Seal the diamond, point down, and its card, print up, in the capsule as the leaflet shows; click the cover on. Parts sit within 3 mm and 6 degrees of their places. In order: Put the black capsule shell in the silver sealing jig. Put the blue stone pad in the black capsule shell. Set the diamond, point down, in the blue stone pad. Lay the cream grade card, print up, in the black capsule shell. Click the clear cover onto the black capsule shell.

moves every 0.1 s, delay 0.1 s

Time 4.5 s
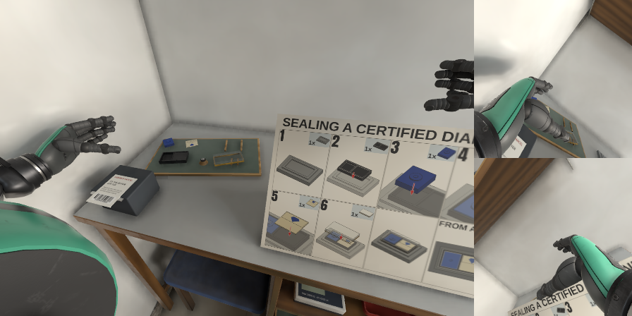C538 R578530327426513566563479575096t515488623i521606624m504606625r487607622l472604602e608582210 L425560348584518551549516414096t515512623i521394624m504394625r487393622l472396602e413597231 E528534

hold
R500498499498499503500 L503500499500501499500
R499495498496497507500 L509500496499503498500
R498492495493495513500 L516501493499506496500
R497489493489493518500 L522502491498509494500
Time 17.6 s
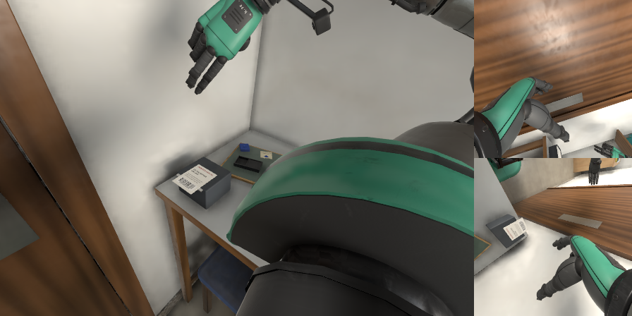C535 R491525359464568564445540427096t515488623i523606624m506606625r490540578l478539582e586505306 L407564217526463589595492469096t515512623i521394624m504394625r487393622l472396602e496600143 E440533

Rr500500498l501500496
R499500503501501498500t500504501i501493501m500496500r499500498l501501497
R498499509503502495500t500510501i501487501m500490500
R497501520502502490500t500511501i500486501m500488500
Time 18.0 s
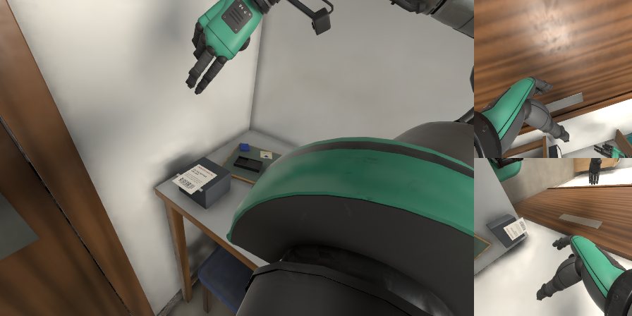C535 R491525359465568565445541428096t515489623i523604625m506605625r490540567l479538561e585504306 L407564217526463589595492469096t515512623i521394624m504394625r487393622l472396602e496600143 E440533

R497507536497502486500t500513500i500489500m500488500
R498516548491501486500t500507500i500496500m500490500
R502527553483499488500t500505500i500497500m500495500
R508537551478498490500t500503500i500499500m501500500
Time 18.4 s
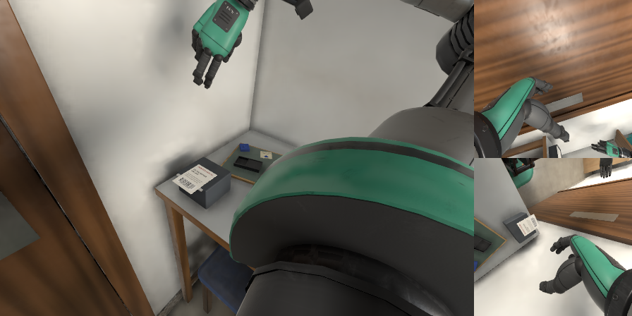C535 R491528373479575562451547427071t515503624i524588626m506590625r490540566l479539559e574498316 L407564217526463589595492469096t515512623i521394624m504394625r487393622l472396602e496600144 E440533

R514544545477497492500t500508500i500496500m500498500r500500499l500500499
R517547537478497494500t500501500i500501500m500499500r500501500l500499500e465527537
R520549528481498496500t499500500i500500499m500498500r500500501
R522551522483498496500t500498500i500501500r500500501l500500501
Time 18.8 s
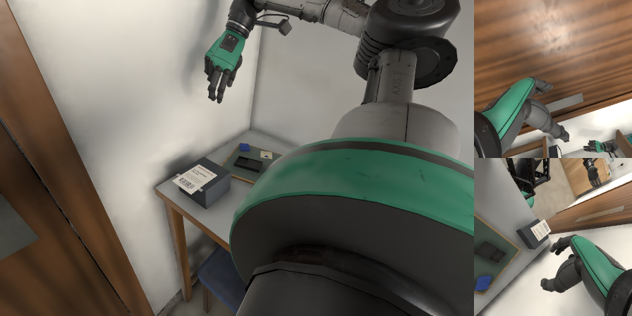C535 R496546391488594533460525412063t515509624i524586626m506588625r490540565l479539559e557505333 L407564217526463589595492469096t515512623i521394624m504394625r487393622l472396602e496600143 E440533

R524552516485498496500
R526554511486498496500
R529553504489498496500
R529550499492498495500
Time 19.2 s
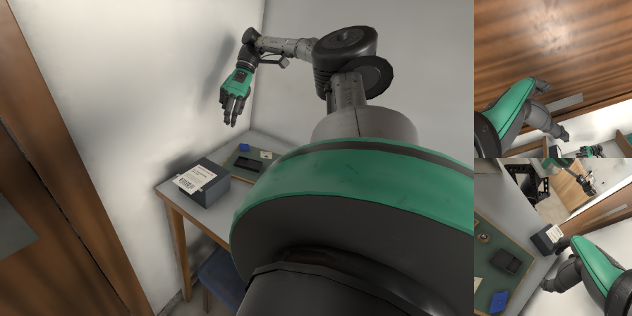C535 R506569397492599509464506407065t515507624i524587626m506587625r490540566l479539560e546516342 L407564217526463589595492469096t515512623i521394624m504394625r487393622l472396602e496600143 E440533

R525541496495498495500
R519531495498499496500
R512519495
R507510497500500498500
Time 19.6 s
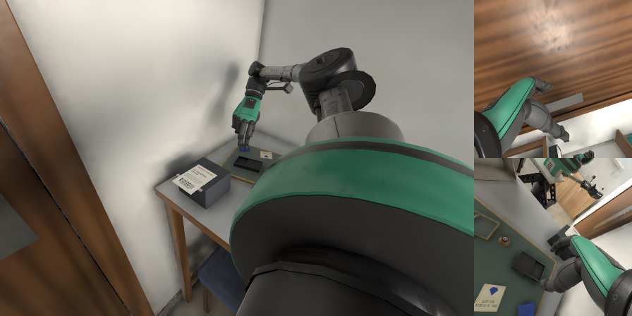C535 R517587396498600500466499406065t515507624i524587626m506587625r490540566l479539560e546524344 L407564217526463589595492469096t515512623i521394624m504394625r487393622l472396602e496600143 E440533

R503505498
R502503499
hold
hold
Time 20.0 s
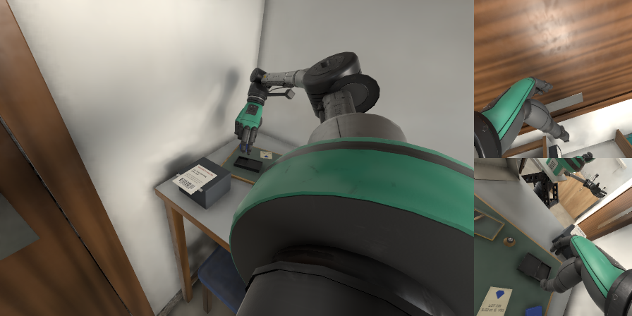C535 R519590395500600500466500406065t515507624i524587626m506587625r490540566l479539560e548525344 L407564217526463589595492469096t515512623i521394624m504394625r487393622l472396602e496600143 E440533

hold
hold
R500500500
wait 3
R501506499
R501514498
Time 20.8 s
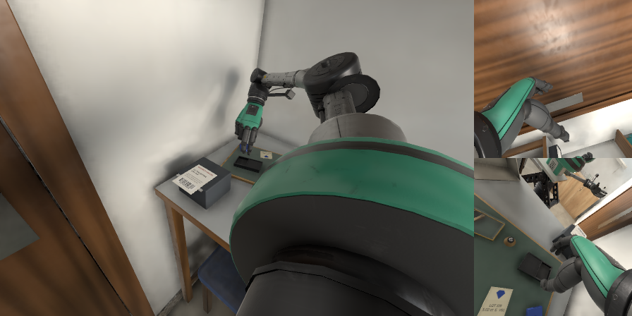C535 R519591395500600500466500406065t515507624i524587626m506587625r490540566l479539560e548525344 L407564217526463589595492469096t515512623i521394624m504394625r487393622l472396602e496600143 E440533

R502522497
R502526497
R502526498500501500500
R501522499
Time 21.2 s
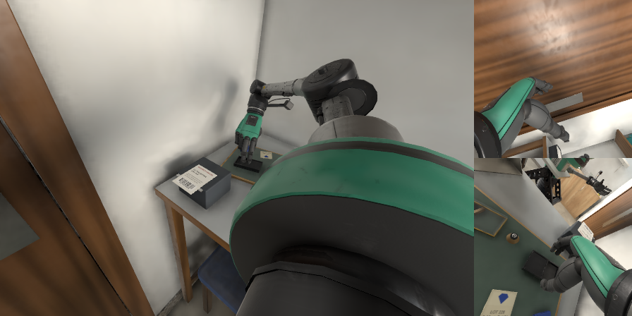C535 R520600394500600500466500406065t515507624i524587626m506587625r490540566l479539560e549528344 L407564217526463589595492469096t515512623i521394624m504394625r487393622l472396602e496600143 E440533

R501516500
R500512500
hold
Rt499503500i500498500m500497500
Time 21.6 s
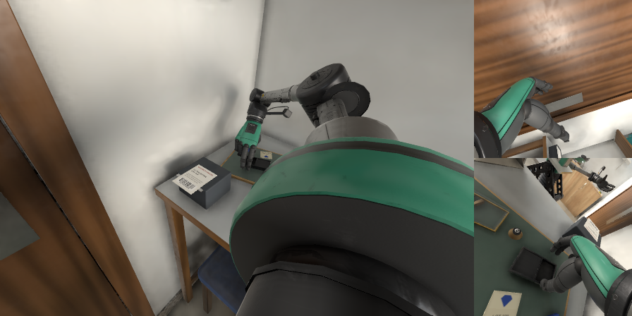C535 R520606394500600501465501406065t516507624i524587626m506587625r490540566l479539560e547530345 L407564217526463589595492469096t515512623i521394624m504394625r487393622l472396602e496600144 E440533

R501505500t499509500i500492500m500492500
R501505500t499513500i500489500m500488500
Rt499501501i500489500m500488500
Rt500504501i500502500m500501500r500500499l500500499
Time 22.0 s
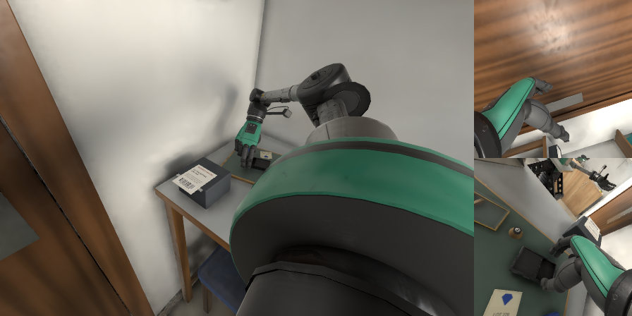C535 R520606394500600502465502406053t516510624i524578626m506577625r490540566l479539560e547530345 L407564217526463589595492469096t515512623i521394624m504394625r487393622l472396602e496600144 E440533

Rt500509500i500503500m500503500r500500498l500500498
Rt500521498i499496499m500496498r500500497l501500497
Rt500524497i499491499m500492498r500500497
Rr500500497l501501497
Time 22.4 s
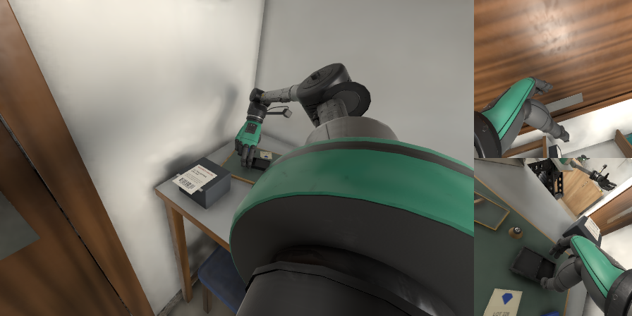C535 R520606395501600502465502406049t516511624i523575625m506574624r490540564l479539558e547530345 L407564217526463589595492469096t515512623i521394624m504394625r487393622l472396602e496600144 E440533

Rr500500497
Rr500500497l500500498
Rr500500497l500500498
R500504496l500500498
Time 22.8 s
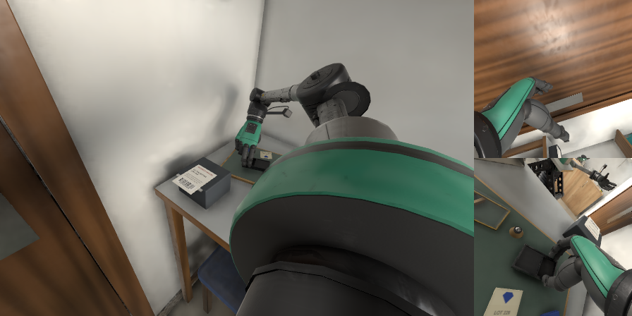C535 R520606395500600502465502406040t515516624i523571625m506571624r490540560l479540555e547530345 L407564217526463589595492469096t515512623i521394624m504394625r487393622l472396602e496600144 E440533

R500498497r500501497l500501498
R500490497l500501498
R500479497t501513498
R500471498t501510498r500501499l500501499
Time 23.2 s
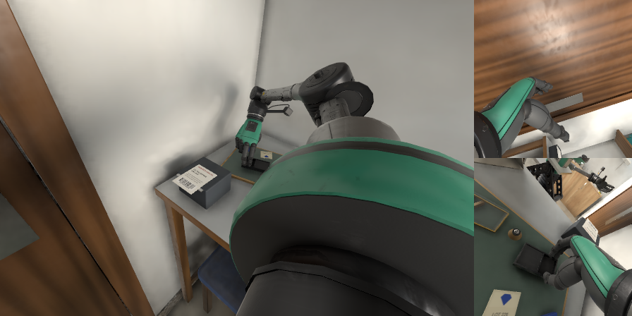C535 R520603394500600500465500406037t516522624i523572625m507576625r490541557l478541552e548529344 L407564217526463589595492469096t515512623i521394624m504394625r487393622l472396602e496600143 E440533

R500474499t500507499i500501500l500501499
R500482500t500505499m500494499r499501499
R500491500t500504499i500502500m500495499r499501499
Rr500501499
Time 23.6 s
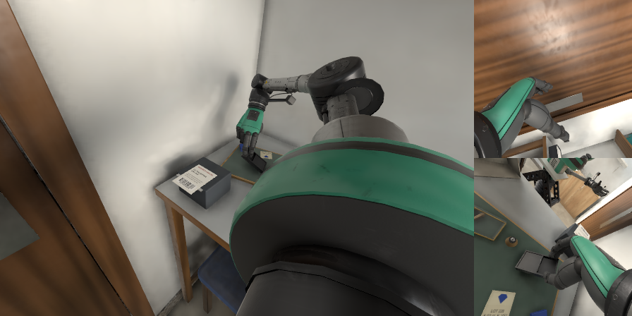C535 R520594394500600500465500406036t516523624i523572625m507577625r490542556l478542551e551526343 L407564217526463589595492469096t515512623i521394624m504394625r487393622l472396602e496600143 E440533

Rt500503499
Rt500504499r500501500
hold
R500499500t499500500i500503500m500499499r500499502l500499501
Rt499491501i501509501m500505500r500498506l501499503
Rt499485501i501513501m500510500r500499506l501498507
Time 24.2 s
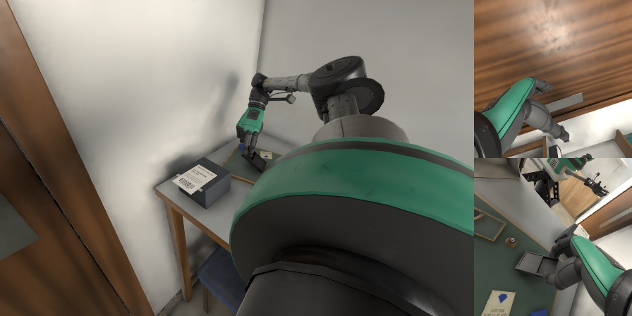C535 R520594393500600500465500406038t516522624i523573625m507577625r490543556l478542551e551526343 L407564217526463589595492469096t515512623i521394624m504394625r487393622l472396602e496600143 E440533

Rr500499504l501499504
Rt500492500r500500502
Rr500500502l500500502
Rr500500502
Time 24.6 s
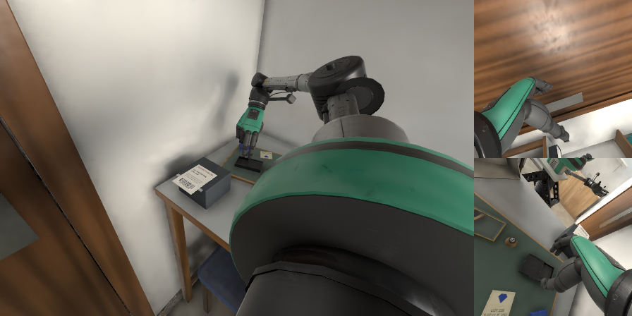C535 R520593394500600500465500406063t515508625i524586626m507586625r490541562l479540556e551526343 L407564217526463589595492469096t515512623i521394624m504394625r487393622l472396602e496600143 E440533

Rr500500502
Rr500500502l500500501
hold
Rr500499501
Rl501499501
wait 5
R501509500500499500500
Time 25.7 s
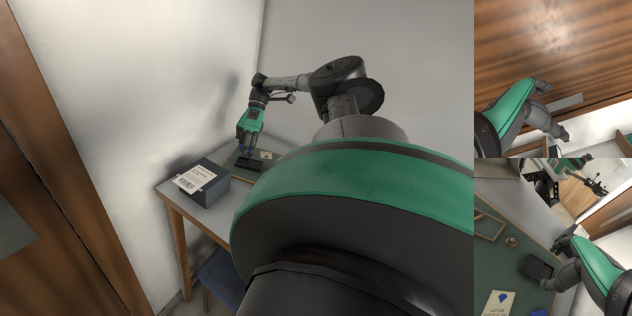C535 R520593393500600500465500406064t515507624i524586626m507586625r490540566l479539560e551526343 L407564217526463589595492469096t515512623i521394624m504394625r487393622l472396602e496600143 E440533

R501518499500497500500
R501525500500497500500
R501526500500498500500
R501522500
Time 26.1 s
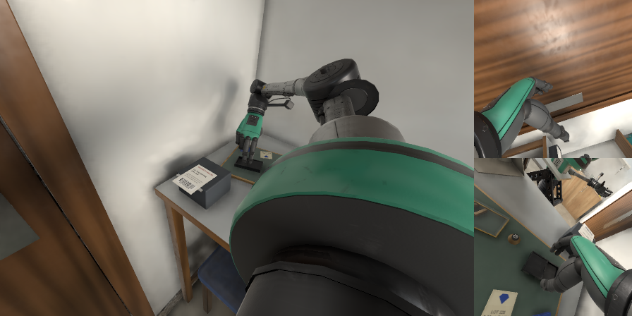C535 R521600393500600500468500405064t515507624i524586626m507586625r490540566l479539560e549528344 L407564217526463589595492469096t515512623i521394624m504394625r487393622l472396602e496600143 E440533

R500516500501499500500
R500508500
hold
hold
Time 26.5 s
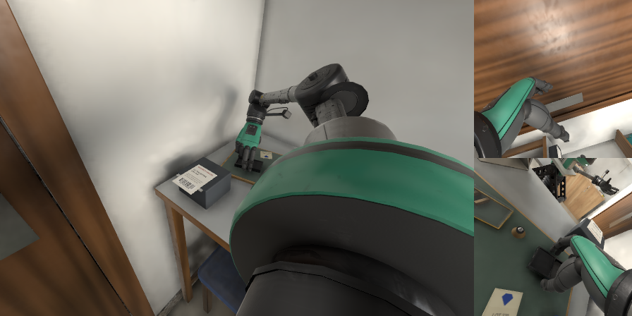C535 R521607393501600500470500405064t515507624i524586626m507586625r490540566l479539560e547530345 L407564217526463589595492469096t515512623i521394624m504394625r487393622l472396602e496600143 E440533

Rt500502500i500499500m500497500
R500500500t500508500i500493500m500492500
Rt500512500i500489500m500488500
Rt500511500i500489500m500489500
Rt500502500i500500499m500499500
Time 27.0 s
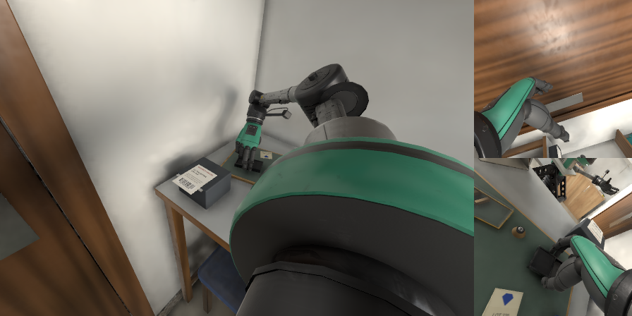C535 R521607393500600500470500405052t515513625i524580626m507580625r490540566l479539560e547530345 L407564217526463589595492469096t515512623i521394624m504394625r487393622l472396602e496600143 E440533

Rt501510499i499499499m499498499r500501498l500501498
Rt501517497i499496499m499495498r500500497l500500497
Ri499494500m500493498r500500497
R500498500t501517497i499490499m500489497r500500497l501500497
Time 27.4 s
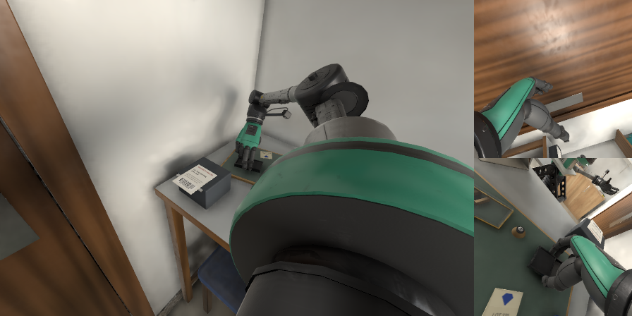C535 R521607393500600500470500405050t515515624i523580625m506579625r490541564l479539558e547530345 L407564217526463589595492469096t515512623i521394624m504394625r487393622l472396602e496600143 E440533

R500492500r500500497
R500485500r500500497l501501498
R500477499t500517497m500490498r500500497l500500498
R500472499
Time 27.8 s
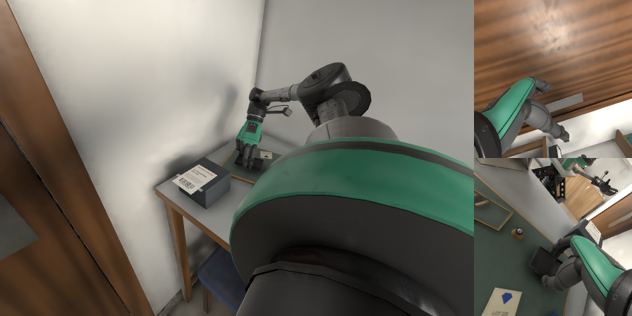C535 R521604393500600500470500405049t515515624i523579625m506579625r490540561l479539555e548529345 L407564217526463589595492469096t515512623i521394624m504394625r487393622l472396602e496600143 E440533

R500475500i500491499r500501497l500500498
R500482500
R499490500
Rr499501499l500501499
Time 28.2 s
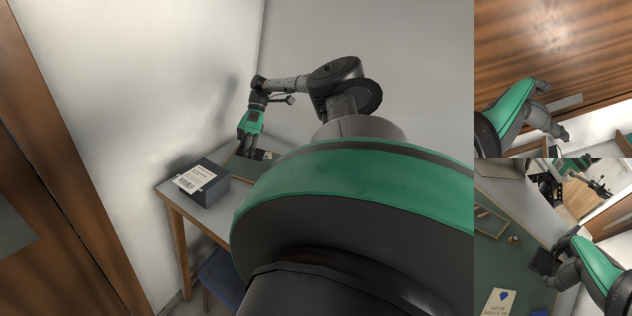C535 R521594394500600501469501405049t515515624i524579625m507579625r491541558l479540552e550526343 L407564217526463589595492469096t515512623i521394624m504394625r487393622l472396602e496600143 E440533

hold
hold
Rr500501499l500501499
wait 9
R510499504503500496500
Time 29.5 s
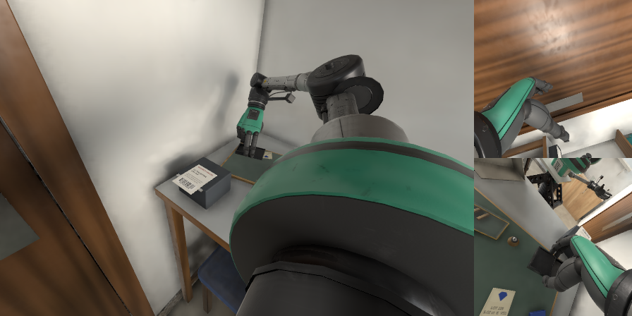C535 R521594393500600500469500405049t515515624i524579625m507579625r490542556l478541551e550526343 L407564217526463589595492469096t515512623i521394624m504394625r487393622l472396602e496600143 E440533

R521499508507501492500
R533499511511501488500
R543499513514501486500
R551498512516502487500
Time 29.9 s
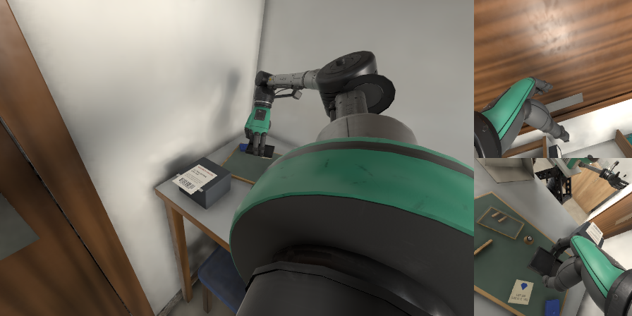C535 R532593398513598512470516406049t515515624i524579625m507579625r490542556l478541551e554524342 L407564217526463589595492469096t515512623i521394624m504394625r487393622l472396602e496600143 E440533

R557499509515502490500
R562499503513502493500
R565500497512503497500t502518498r500501500
R566500489509503501500
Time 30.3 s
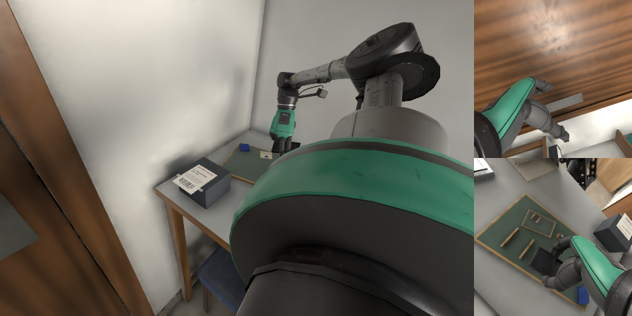C535 R557593401526591532470539413049t515515624i524579625m507579625r490542556l478541551e562514335 L407564217526463589595492469096t515512623i521394624m504394625r487393622l472396602e496600143 E440533

R566500482506503504500
R563500475504504506500
R560500469503504508500
R556500463501504508500
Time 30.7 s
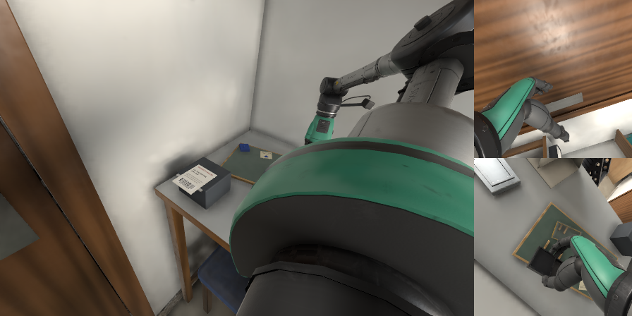C535 R584594393521590539462544419049t515515625i524579625m507578625r490543556l478541551e572506324 L407564217526463589595492469096t515512623i521394624m504394625r487393622l472396602e496600143 E440533

R553499458500505509500
R549499454497505509500
R546498451495505509500
R543497449493505509500
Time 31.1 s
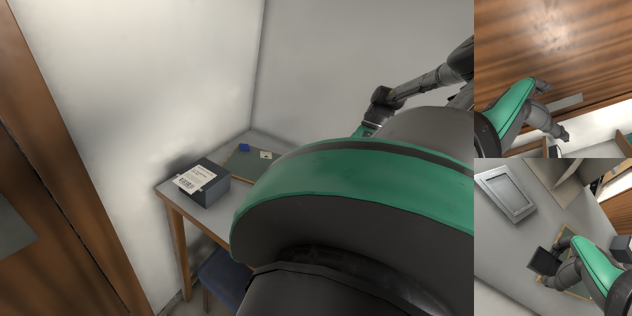C535 R606594374511592537451537421049t515515625i524579625m507578625r490543556l478541551e582504311 L407564217526463589595492469096t515512623i521394624m504394625r487393622l472396602e496600143 E440533

R540497448490506508500
R536496447487506507500
R533495447485506506500e510511492
R528495452484506504500e508512496
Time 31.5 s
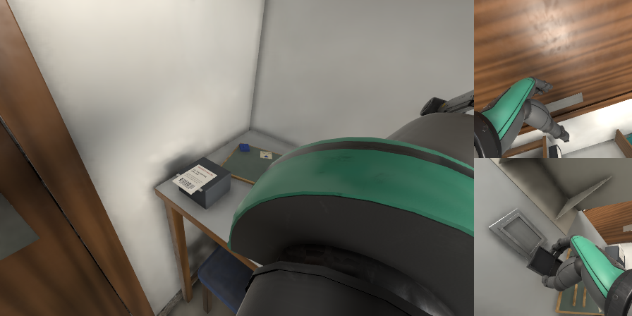C535 R622593351502598522441519422049t515515625i524579625m507578625r490543556l478541551e588506304 L407564217526463589595492469096t515512623i521394624m504394625r487393622l472396602e496600143 E440533

R522496460485505501500
R514497473488504500500
R508497485492502499500
R504499492495501499500
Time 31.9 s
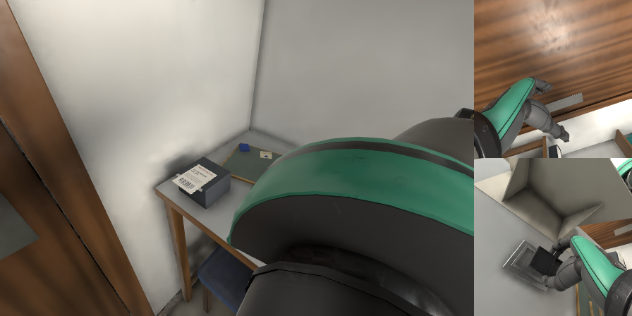C535 R630591335499600504435503424049t515515625i524579625m507578625r490543556l478541551e590510302 L407564217526463589595492469096t515512623i521394624m504394625r487393622l472396602e496600143 E440533

R502499495
R501499497
R501499499499500500500
hold
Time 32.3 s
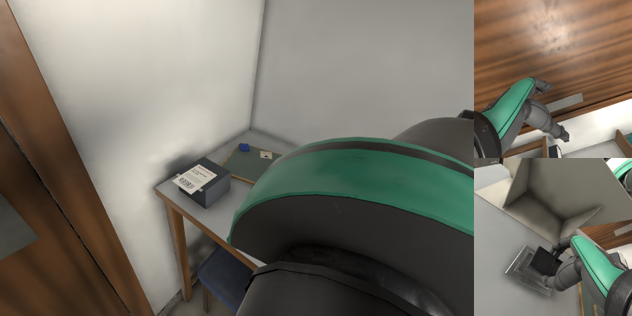C535 R631591333500600501434501425049t515515625i524579625m507578625r490543556l478541551e590510303 L407564217526463589595492469096t515512623i521394624m504394625r487393622l472396602e496600143 E440533

hold
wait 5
R500500500
R500505499501501497500
R500511499502501495500
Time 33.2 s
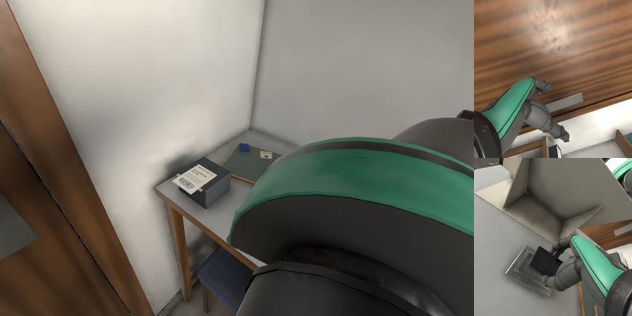C535 R632591333500600500434500425049t515515625i524579625m507578625r490543556l478541551e590511303 L407564217526463589595492469096t515512623i521394624m504394625r487393622l472396602e496600143 E440533

R501516498502501493500t500518497
R502519498502501492500
R502517499502501494500
R501513499501500497500
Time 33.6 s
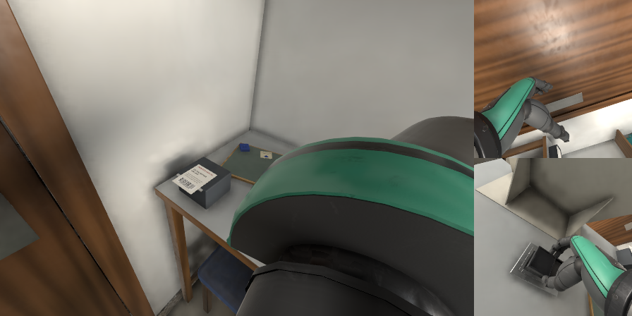C535 R632598332510600503434508426049t515515624i524579625m507578625r490543556l478541551e590509302 L407564217526463589595492469096t515512623i521394624m504394625r487393622l472396602e496600143 E440533

R500510499
R499507500500500499500
R499505501
R499505500
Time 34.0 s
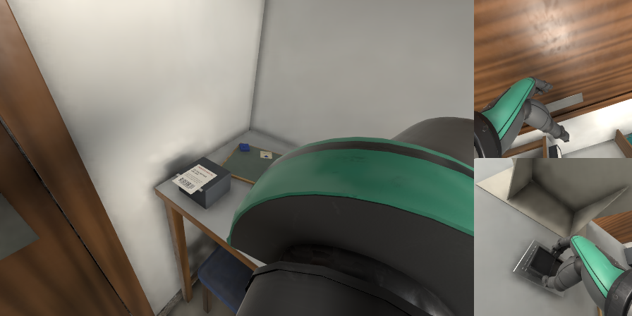C535 R633603332513599504434511426049t515515624i524579625m507579625r490543556l478541551e590510302 L407564217526463589595492469096t515512623i521394624m504394625r487393622l472396602e496600143 E440533

R497503500
R496501500
R496500500
R497500499500500501500
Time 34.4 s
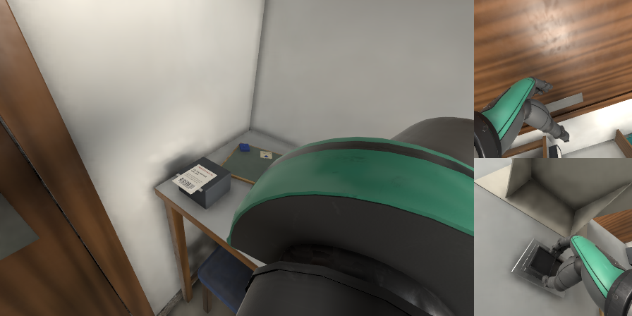C535 R631604332513599503434511426049t515515624i524579625m507579625r490543556l478541551e590510303 L407564217526463589595492469096t515512623i521394624m504394625r487393622l472396602e496600143 E440533

R499501500499500504500
R501502500499500506500
R502503501498500507500
R503503501498500507500
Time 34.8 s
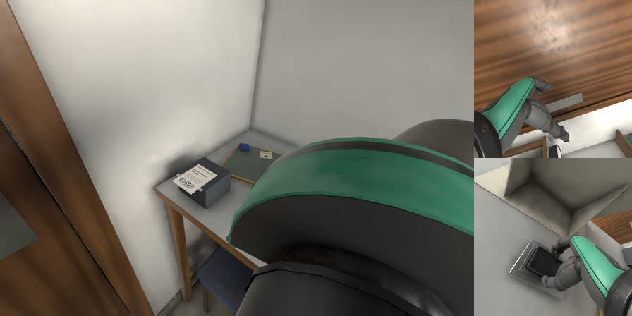C535 R631605332508600503433507426049t515515624i524579625m507578625r490543556l478541551e591512303 L407564217526463589595492469096t515512623i521394624m504394625r487393622l472396602e496600143 E440533

R503503501498500505500
R502502500499500503500
R501501500
hold
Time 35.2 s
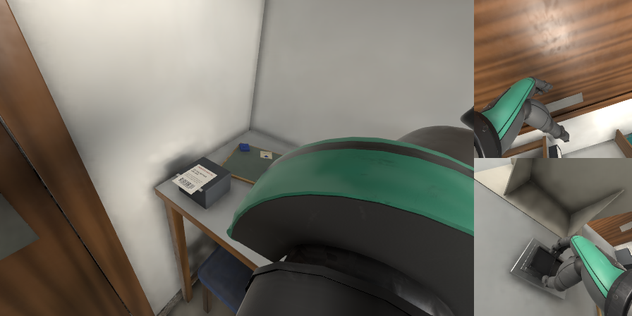C535 R632606332500600500433500426049t514515624i524579625m507579625r490543556l478541551e593519305 L407564217526463589595492469096t515512623i521394624m504394625r487393622l472396602e496600143 E440533

hold
Rt502518497m499490498
Rt502514498i499494499m499492498
Rt500505500i500498500m500497500
R501499500t500499500i500501500m501500500
Rt500499500i500501500m500501500
R500498500t500498500i500502500m500502500
R500492500t500498500i500502500m500502500
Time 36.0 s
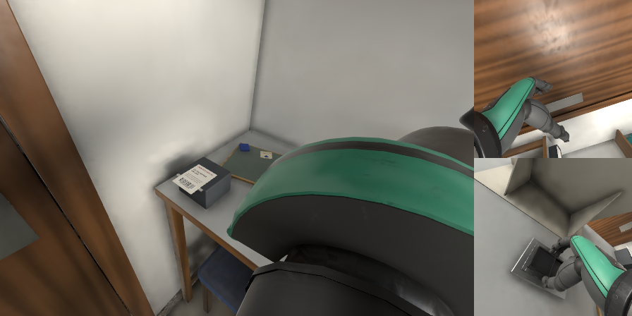C535 R632606332500600500433500426052t514513625i524580625m507580625r490543556l478541551e593519305 L407564217526463589595492469096t515512623i521394624m504394625r487393622l472396602e496600143 E440533

R500483500t500494500i500505500m500505500r500499501l500499501
R499473500i500505500m500506500r500500503l501497503
R499468499r500499504l500498505
R500472500r500499503
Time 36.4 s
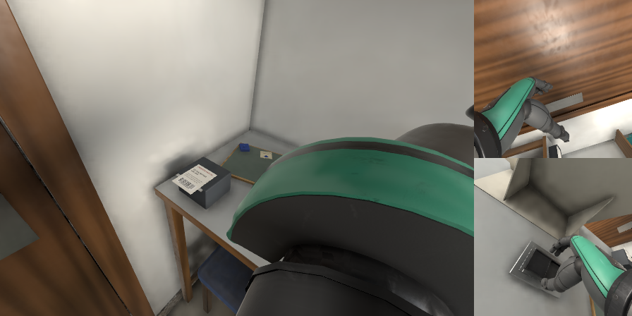C535 R632599332500600500433500426062t514508625i524585625m507585625r490542557l478540552e592515304 L407564217526463589595492469096t515512623i521394624m504394625r487393622l472396602e496600143 E440533

R500481500r500497504l500500502
R500490500r500498504l500501503
Rr500498503
Rr500500502l501501503
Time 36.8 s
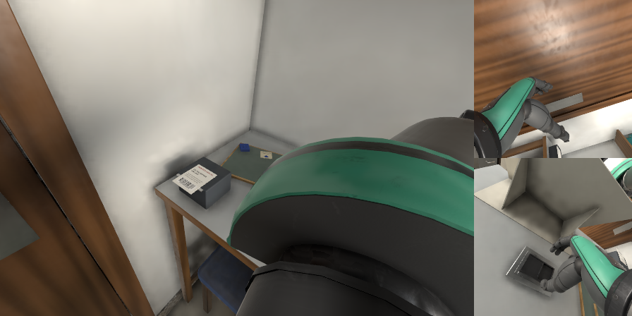C535 R632590332500600500433500426065t514507625i524586625m507587625r490540563l478539556e590510303 L407564217526463589595492469096t515512623i521394624m504394625r487393622l472396602e496600143 E440533

Rr500500502
Rl501500501
Rr500501501l500499501
hold
Rt501498500i499504500m499495499
Rt500492501i496510501m498478490
Rt500486500i494515500m498464472
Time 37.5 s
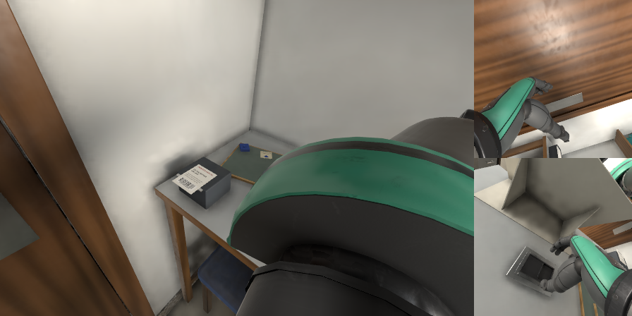C535 R632590332500600500433500426065t515506625i524587625m507586625r490540566l479539560e590510303 L407564217526463589595492469096t515512623i521394624m504394625r487393622l472396602e496600143 E440533

Rt500485498i494513498m500465460
Rt501489498i495508498m502480462
hold
hold
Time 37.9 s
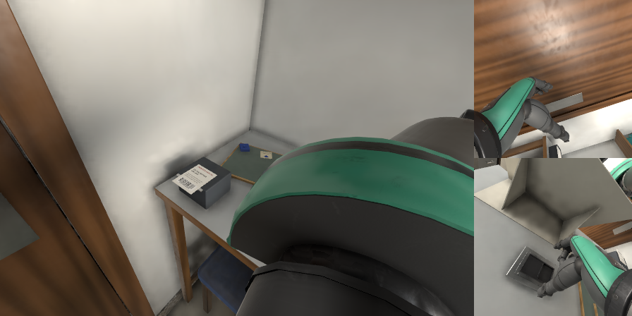C535 R632590332500600500433500426068t515490624i517602625m506545584r490540566l479539560e590510303 L407564217526463589595492469096t515512623i521394624m504394625r487393622l472396602e496600143 E440533

Rm500500497
hold
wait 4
R495500508503495499500t499509502i499491502
R490501517506489498500t499514502i499486502
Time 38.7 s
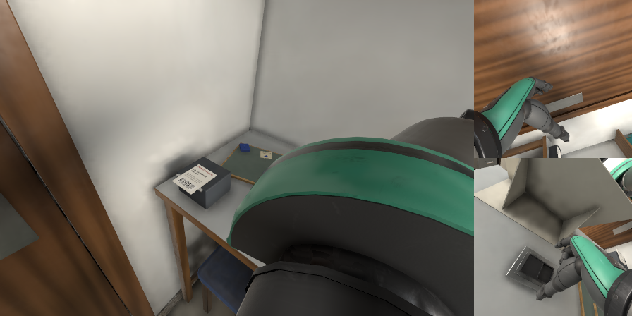C535 R632590332500600500433500426072t516487623i516605624m506544575r490540566l479539560e590510303 L407564217526463589595492469096t515512623i521394624m504394625r487393622l472396602e496600143 E440533

R483502527508483496500t500515499i500485497
R477502535510478495500t500511495i500489493
R473501540510474493500t500509490i500492489
R472499542510471492500e487484504
